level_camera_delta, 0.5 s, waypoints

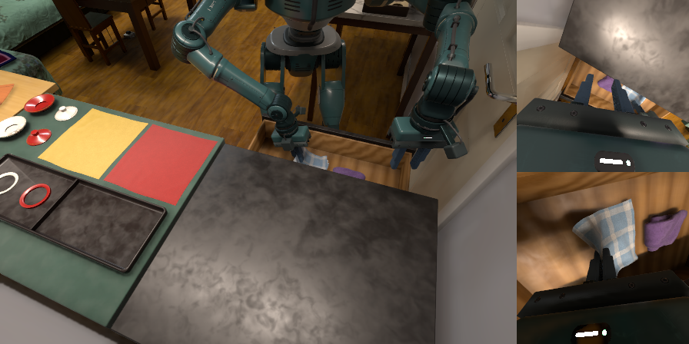R 99 733 612, 32 94 -12, 88 -34 -34, 3. L 308 520 410, 0 100 -1, -100 0 4, 34. Base. Camera 1414, -4 79 61, 100 5 0

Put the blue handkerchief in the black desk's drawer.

R483526507495500488498 L500500500
